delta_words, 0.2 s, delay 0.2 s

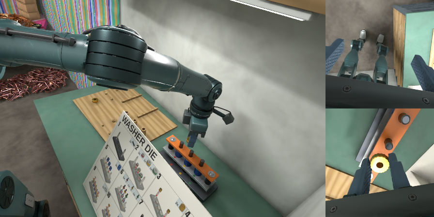R 156 479 456, -1 100 1, -13 1 -99, 29. L -684 199 700, 0 100 0, 94 0 33, 110. Base. Camera 637, 8 62 78, 99 -12 0

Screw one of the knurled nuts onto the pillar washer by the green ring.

R right 58 near 76 ccw 7 close 9 L right 0 B500500500
